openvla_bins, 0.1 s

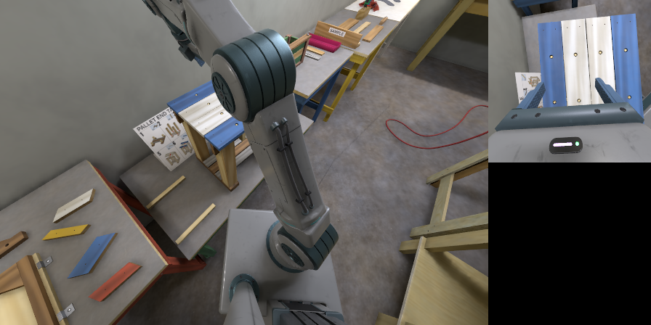R -118 -332 568, 32 21 93, 71 59 -38, 100. Base. Camera 819, 0 -53 -85

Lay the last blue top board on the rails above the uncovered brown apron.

done
